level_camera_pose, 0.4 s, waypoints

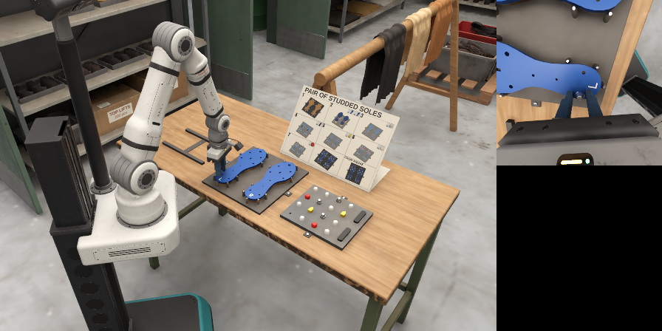R -107 986 1301, 1 100 1, -43 1 -91, 25. Base. Camera 1022, 0 59 80, 100 0 0
R473747575501600501457501409025 B500500500

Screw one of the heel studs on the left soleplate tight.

R473747575500600501552501415025
